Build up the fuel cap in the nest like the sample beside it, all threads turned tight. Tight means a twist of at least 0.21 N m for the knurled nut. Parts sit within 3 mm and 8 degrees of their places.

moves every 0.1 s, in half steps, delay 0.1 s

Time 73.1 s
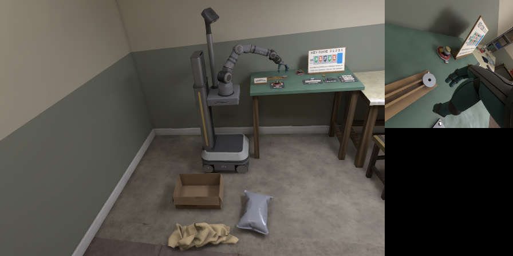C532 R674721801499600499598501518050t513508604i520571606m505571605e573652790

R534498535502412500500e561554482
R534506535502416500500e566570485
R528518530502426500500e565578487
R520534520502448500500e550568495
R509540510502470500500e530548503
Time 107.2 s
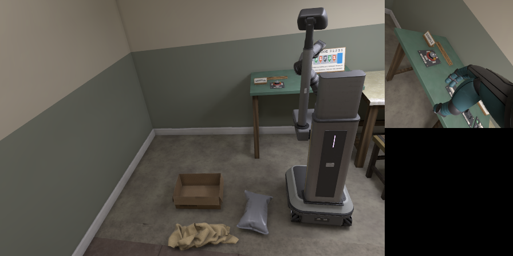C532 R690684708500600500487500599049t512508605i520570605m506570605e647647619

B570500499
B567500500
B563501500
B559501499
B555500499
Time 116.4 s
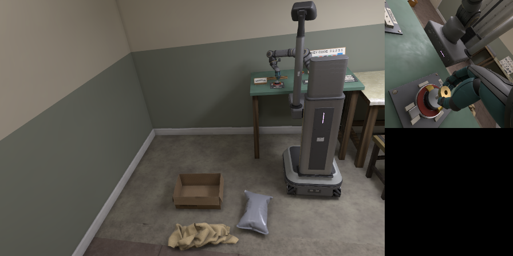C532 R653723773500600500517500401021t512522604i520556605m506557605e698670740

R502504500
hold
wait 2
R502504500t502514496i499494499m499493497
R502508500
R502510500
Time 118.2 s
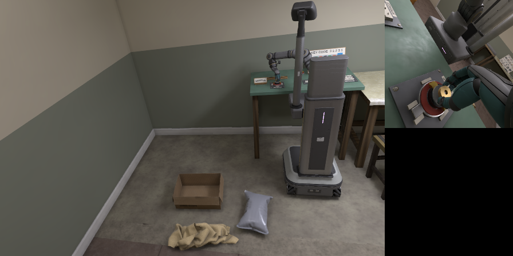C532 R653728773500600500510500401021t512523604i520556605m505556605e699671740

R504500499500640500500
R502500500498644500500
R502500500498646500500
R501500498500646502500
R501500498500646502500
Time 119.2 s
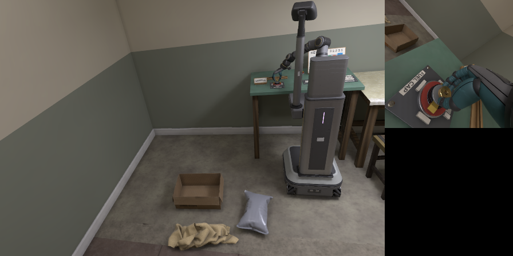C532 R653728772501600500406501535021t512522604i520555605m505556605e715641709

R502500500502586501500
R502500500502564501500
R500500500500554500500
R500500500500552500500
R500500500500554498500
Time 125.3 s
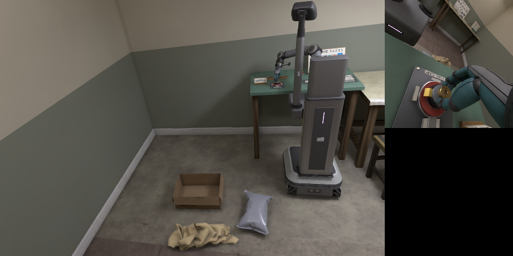C532 R653728773497600498436496424024t513520604i521557606m506557605e714663735

R500498500500382498500t500505499i499497499m500499499
R502498500500424498500t500510498i499496498m499498498
Rt501511498i499494498
Rt500507499i499495499
Rm500498500
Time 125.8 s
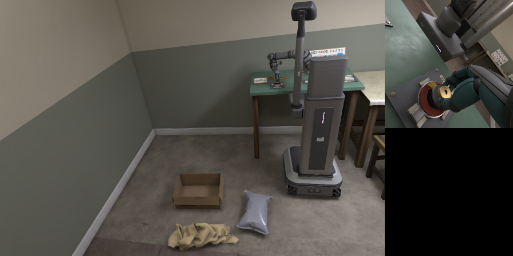C532 R653729773500600496504496400021t513521604i520555605m505555604e699673741

hold
R502498500500522500500
R502498500500564500500
R502498500500604502500
R502498500500630502500
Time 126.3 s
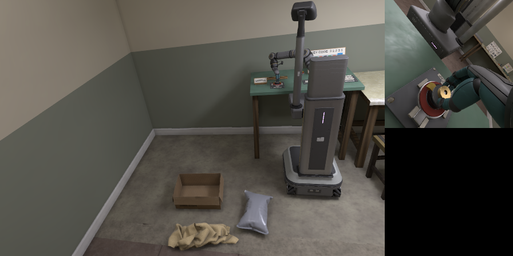C532 R653729773500600496485496401022t512520604i520555606m505554605e701672741

R501498498500638502500t502508498i499494498
R501498498498642500500t502509498
R501498498499642502500t502511498m500497499
R502498500499642502500t503511498
R504498499500642502500
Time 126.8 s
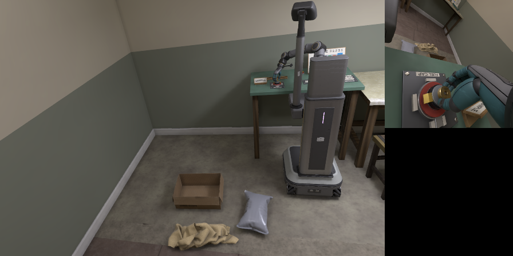C532 R653729772496600499409496460021t511520604i520555605m505554605e718657729

R504498499500642500500
R503500497500640500500
R503500497500638500500
R503502497500626500500
R503500497500594500500
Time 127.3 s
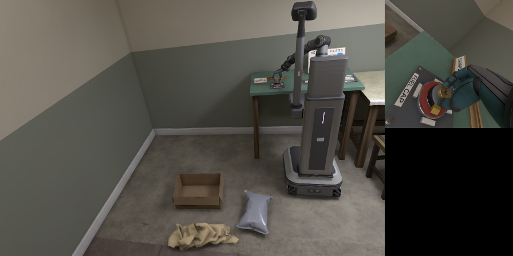C532 R653729772497600502418497557021t511521604i520555605m505555605e714640706

R501498498502564500500
R502498500502544500500
R501498498502538500500t504508498i499492498
R501498498500536500500
R500498498500534500500
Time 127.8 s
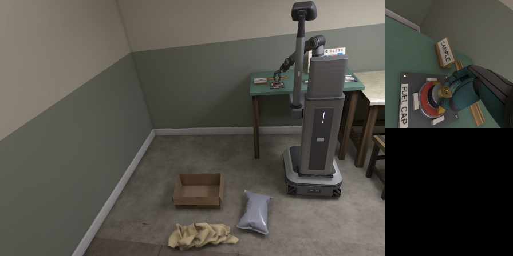C532 R653729772498600503451496587021t512522604i520556605m505555605e699635695

R500498498500534500500
R501498498500540500500
R502498500500554500500
R500498500502566500500
R500498500501574498500
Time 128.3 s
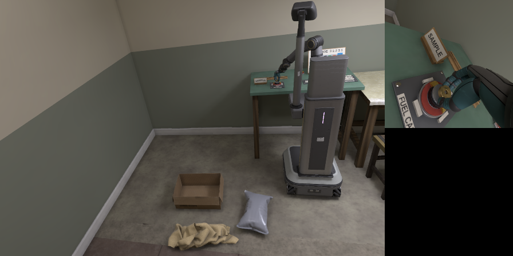C532 R653729772498600503475497597021t512522604i520556605m505556605e695635692

R500498502501590498500
R500498502501612498500e438520531
R498498500501630498500
R498498500501638498500
R498498500501640498500
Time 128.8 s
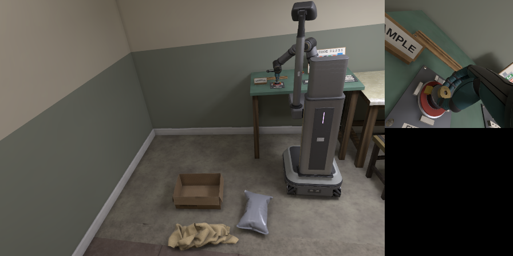C532 R654729773502600503552497585021t512520604i520555605m505554605e685637697

R498498500500640498500
R500498500500642498500
R500498500500642500500
R500498500500640500500
R500498500500638500500i499494498
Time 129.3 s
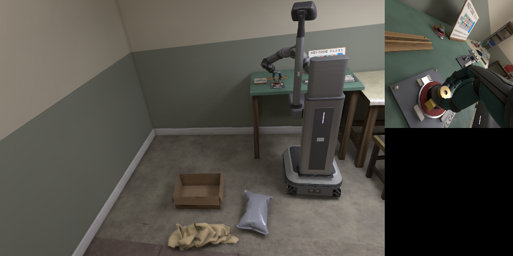C532 R653729772504600500600496499021t512521604i520555605m505554605e670650711

R500498500498608499500t501504499i500497499m500499499
R500498500498564499500t500499500i500501500m500501500
Rm500501500
Rt500498500i500502500m500502500
Rt500498500i500502500m500502500
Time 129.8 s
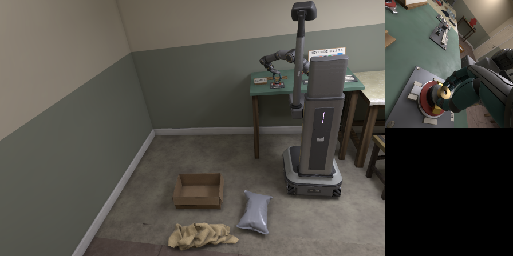C532 R653729772504600498583496444024t512519604i520556605m505556605e666661721

Rt500496500i500504500m500504500
Rt501497500i500505500m500506500
hold
Rt501500500
hold
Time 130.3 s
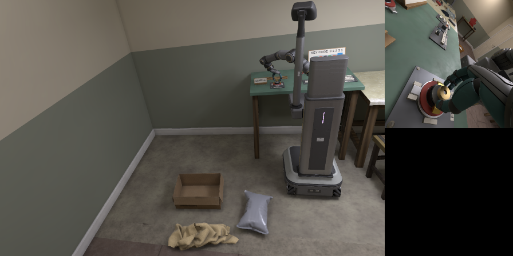C532 R653729772504600498583496444033t512516604i520561605m505562605e666661721

hold
R502500500500454500500
R502500500500408500500
R501498498500372500500
R500496500500362500500
R502496500500360500500
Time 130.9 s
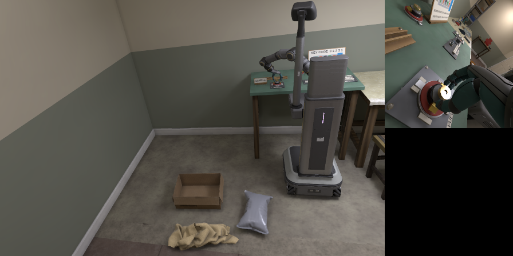C532 R653729772504600499596496471033t513516604i520562605m505563605e667655715

R500498500500360500500
R501498498500360500500
R501500498500360500500
R501500498500360500500
R501500498500364500500
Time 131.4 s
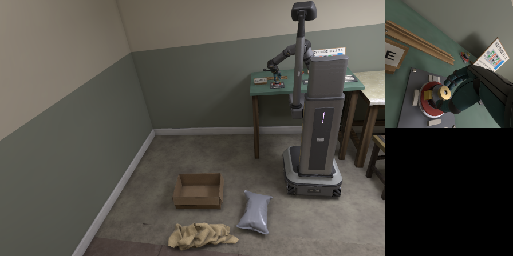C532 R653728773503600503567496574033t513516604i520562605m505563605e680640700

R501500498500380500500
R501500498500398502500
R501500498499412502500
R500500500499426502500
R500498502500442502500
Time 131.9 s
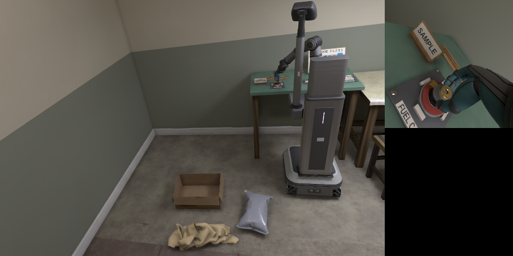C532 R653729772500600504487497599033t513516604i520562605m505563605e693635692

R501498504502456500500
R503498503502462500500
R503500503500464500500
R502500501500464500500
R502500501500464500500
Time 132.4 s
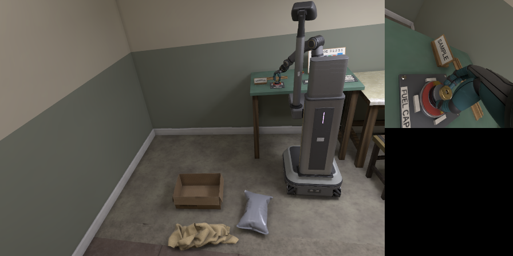C532 R653729772499600503454496589033t513516604i520562605m505563605e697635694

R500498502500462502500
R500498502500440502500
R499496502500408502500
R499496504500380502500
R501496504500366502500
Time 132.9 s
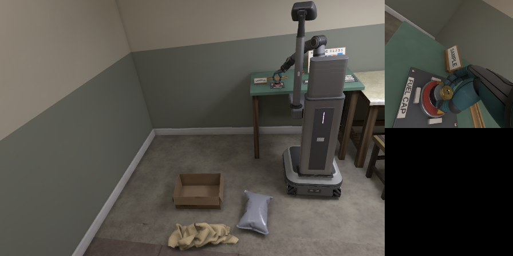C532 R653729772498600502424497565033t513516604i520562605m505563605e705636700

R505498503500362502500
R507500502500360500500i500499500
R506502500500360500500t500505500i500495500m500496500
R504502501500360498500
R504502501500362498500i500495500m500496500
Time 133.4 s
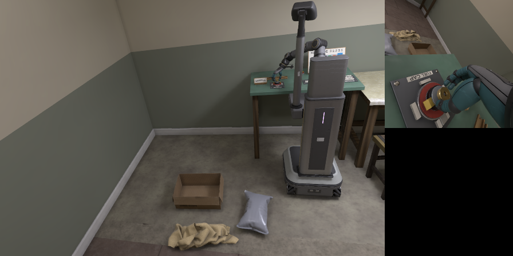C532 R653728773496600500404496471032t513517604i520561605m505562605e715650722

R502502501500362498500t500499500i500495500m500496500
R502500500500360498500i500495500m500496500
R500500500500360498500i500499500m500496500
R500498500500390498500m500496500
R500498500500434498500t500504500i499497499m500499500
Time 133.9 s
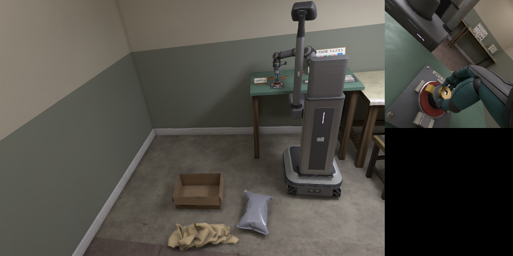C532 R653729773498600497475496403025t513518604i520555606m505556605e702667738

Rt501508499i499494499m500498499
Rt501512498i499492498m500497498
R502498500t501510498
Rt501510498i499491498m500495499
R502498500500528500500
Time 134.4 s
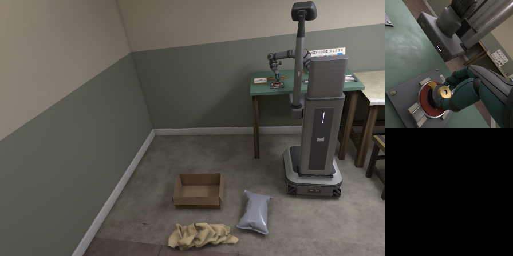C532 R653729773500600496504496400021t513521604i520555606m505555605e696670740

R502498500500572500500i499492498m500496499
R504498499500612500500
R504498499500634502500
R504498499499640502500
R502498500499642502500e561412418
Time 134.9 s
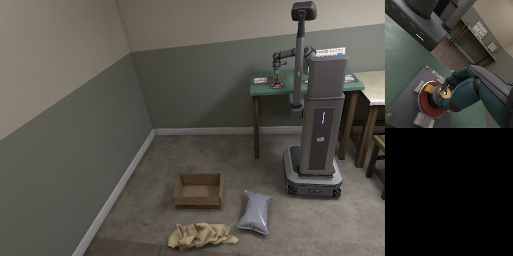C532 R653729773499600497464497407021t512520604i521554606m505554605e706664736

R502498500499644502500
R501498498498644500500
R504498499498644500500t504511497
R503498497498642500500
R503500497500642500500
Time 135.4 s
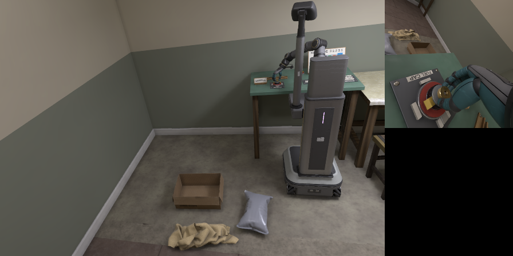C532 R653729773496600500400496493021t511520604i521554606m505554605e714646717

R503502497500640498500
R505500497500620500500
R503498497502588500500
R504498499502560501500
R502498500502544501500
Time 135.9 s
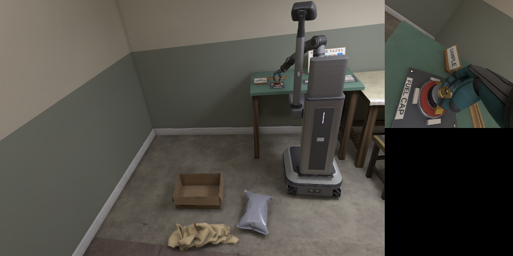C532 R653729773498600502430497571021t512521604i521555606m505555605e702636698

R501500498500538502500
R501498498500536500500
R501498498500536500500
R501498498500536500500
R502498500500546500500
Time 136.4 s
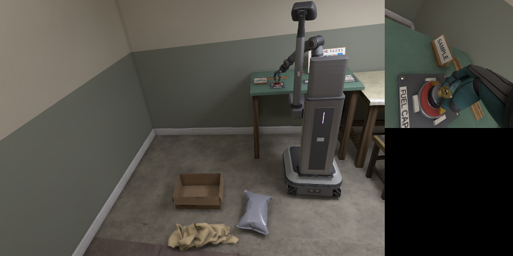C532 R653729773498600503456496590021t512521604i521555606m505555605e696635693

R500498500500558500500
R500498500502570500500
R500498500502578500500t504509498i498491497m500495498
R500498502502598500500
R500498502502618500500
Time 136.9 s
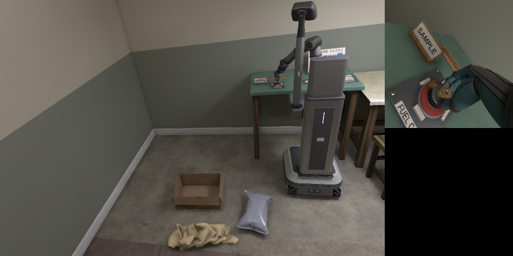C532 R653729772500600503493497600021t512521604i521555606m505555605e691635693

R500498500500634500500
R498498499500640500500
R498498499500642498500e407558555
R498500499500642498500t504512498i499493498m500497499
R500500498498642500500
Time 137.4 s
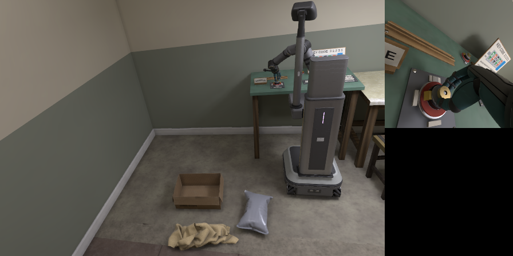C532 R654729773502600503573496568021t513520604i520554605m505554605e675642701

R500500498498640500500
R500500498498640500500
R500500500498634500500t503509498i499494498m500498499
R500500500498596500500t501503500i500498500m500499500
Rt500499500i499500500m500501500
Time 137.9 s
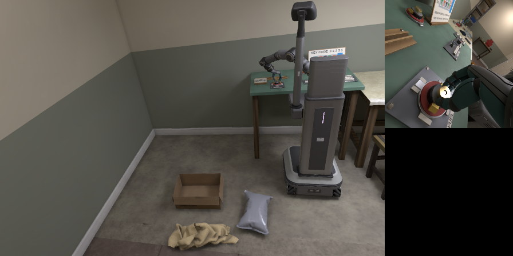C532 R653729773504600499593496464021t513520604i520555605m506554605e664658716

Rt500498500i500501500
Rt500498500i500501500m500501500
Rt500497500i500502500m500502500
Rt500495500i500507500m500506500
Rt500497500i500506500
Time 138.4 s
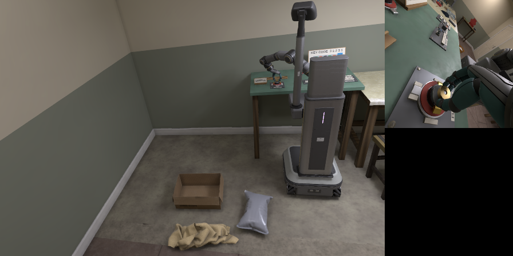C532 R653729773504600498583495444026t512518605i520557606m506557605e664662720

Rt500499500
hold
Rm500501500
hold
Rt500501500
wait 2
R502500500500456502500
R502500500500410502500
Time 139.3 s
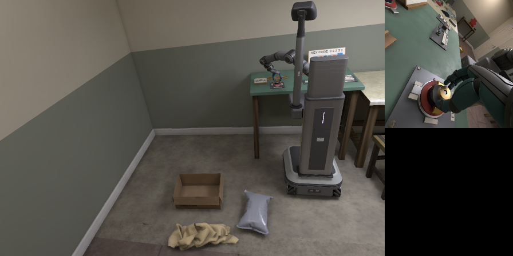C532 R653729773504600498583496444034t512516605i520563606m506563605e664662720

R502498500500374500500
R502498500500362498500
R502498500500360498500
R501498498500358500500
R501498498500360500500
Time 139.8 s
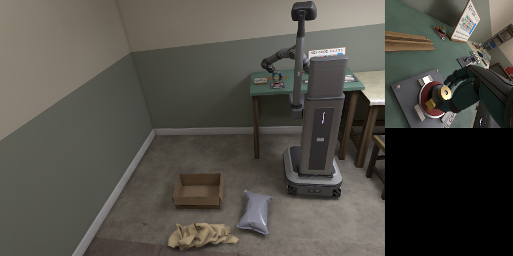C532 R653729773504600500599496511034t512516605i520563606m506563605e668649707

R500498498500360500500
R500500498500360500500
R500500498500364500500
R501500498500382502500
R501500498500402502500
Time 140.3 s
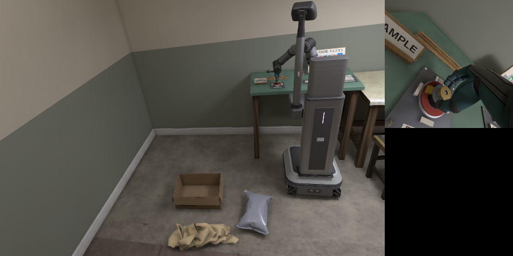C532 R653729773502600504532496595034t512516605i520563606m506563605e685637695

R501500498499416502500
R502500500498426500500
R502498501500440500500
R503498503502452501500
R503498503502460500500
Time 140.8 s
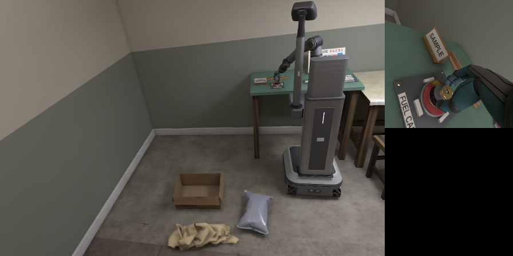C532 R653729772499600503470497595034t512516605i520563606m506563605e694635692

R503500503500464500500
R502500501500464500500
R500498502500462502500
R500496502500460502500
R499498502500440502500
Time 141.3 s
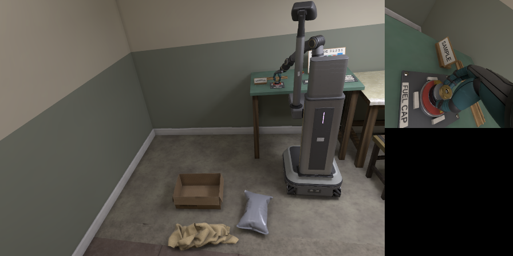C532 R654729772499600503447497585034t512516605i520563606m506563605e699635696

R499498502500410500500e568524563
R501496504500382502500
R503494505500366502500
R505498503500360502500
R505502503500360500500t500501500i500497500m500499500
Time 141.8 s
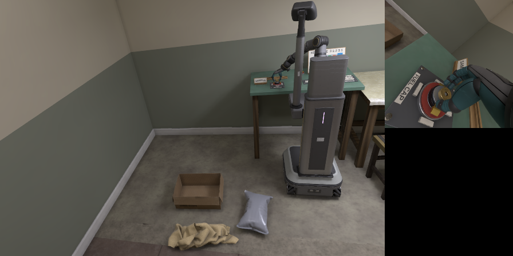C532 R653728773496600501405496532034t512516605i520563606m506563605e712640709

R506504500500360500500t500505500i500493500m500495500
R504502501500360498500
R504502501500360498500t500505500i500493500m500495500
R502502501500360498500t500499500i500493500m500495500
R502500500500362498500i500498499m500495500
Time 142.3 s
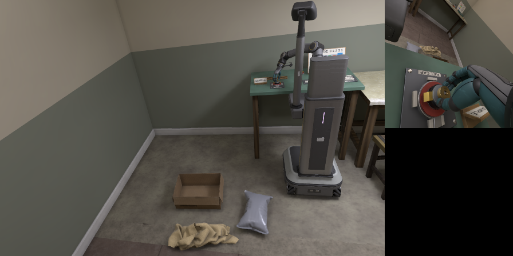C532 R653729773496600498424496435025t513520605i520557606m506558605e713658731

R502500500500362498500t500503500i499496499m500499500
R502498500500390498500t500508499i499494498m500499499
R502498500498434499500t501512497i499492498m500497498
Rt501512497i499491498m500495498
hold
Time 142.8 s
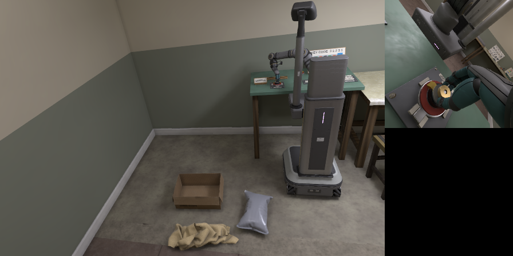C532 R653729773500600496501496400022t513521605i521556606m506556605e697671740

Rt500510497
hold
R502498500500528500500
R502498501502572500500
R504498501502612500500
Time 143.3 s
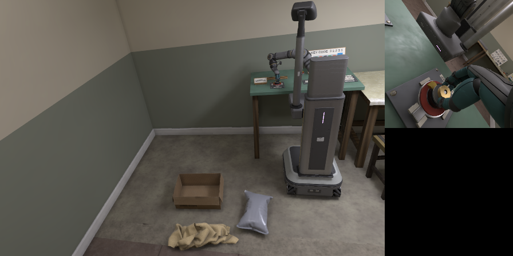C532 R653729773500600495501495400021t512521604i521555606m506555605e697671740

R504498499500632500500t503511498
R502498500500640502500
R502498500499642502500
R502496500500642502500e543408404
R502498500499642502500
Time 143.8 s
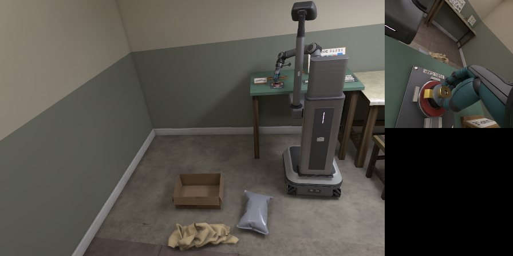C532 R653729773497600498423496437021t511521604i521554606m506555605e713658731

R504498499500642500500t505511497
R504498499500642500500
R503498497500640500500
R503502497500640498500
R503500497500620500500
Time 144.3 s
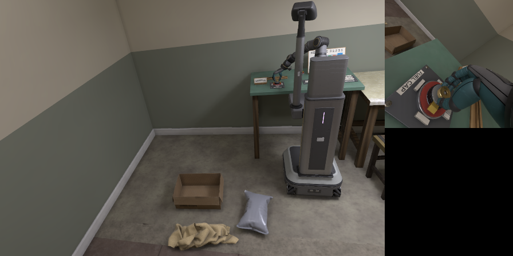C532 R653729773496600501406496534021t512521604i521554606m506554605e712640709

R501498498502586500500
R502498500502558501500i498491497
R500498500500542500500
R500500500500536500500
R500500498500536500500
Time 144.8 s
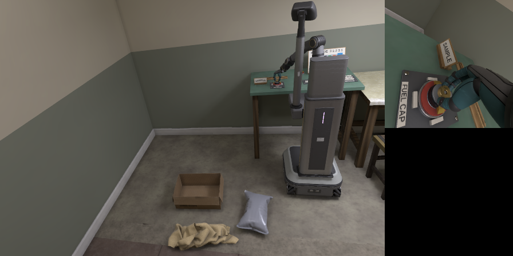C532 R654729773498600503446496584020t513521604i521555606m506555605e699635696

R500498498500536502500
R500498498500538500500
R502498500500548500500
R502498501502562500500
R503498503502574500500
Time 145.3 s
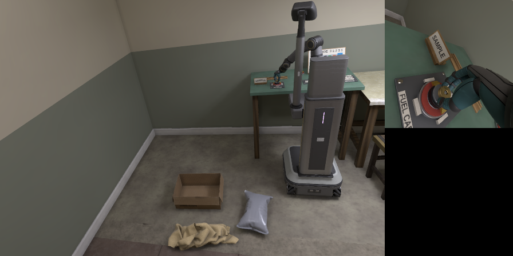C532 R653729772499600503470497595020t513521604i521554606m506555605e694635693

R501498504504586499500
R501498504501606498500e437516518
R501498504501624498500
R500498502500636500500
R500498500500640500500
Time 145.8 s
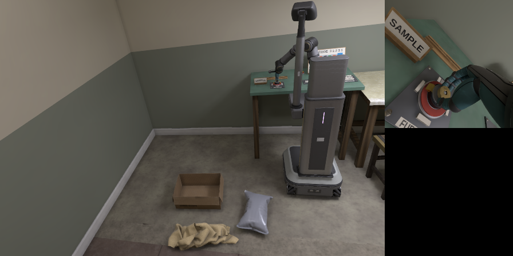C532 R654729773501600504536496593021t513521604i521554606m506554605e684637695

R500498498500642500500
R500498500500642498500
R500500500500642500500
R500500500498640500500
R500500500498640500500
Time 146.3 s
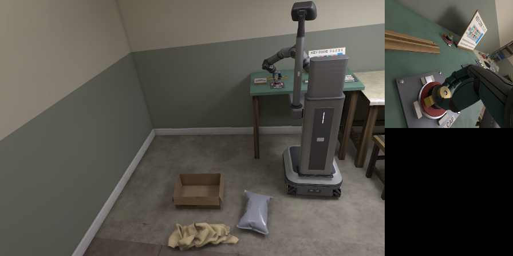C532 R654729773504600502598495517021t513520604i521553606m506554605e667650707

R500500502498624500500t502507499i499496499m500499500
R500498502498582500500t500501500i500499500
Rt500499500i500501500m500501500
Rt501498500i500501500
Rt501497500i500502499m500501499
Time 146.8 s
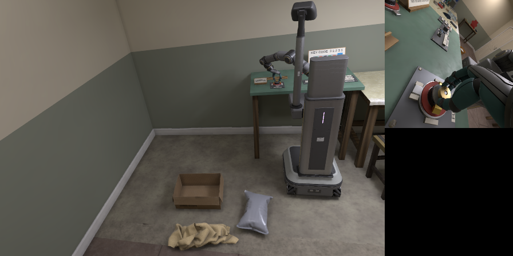C532 R653729773504600498583495445023t512520604i521555606m506556606e663662719

Rt501497500i500502500m500502500
Rt500496500i500508499m500506499
Rt500498500i499507500m500506500
R502500500i499505500m500504500
Ri499501500
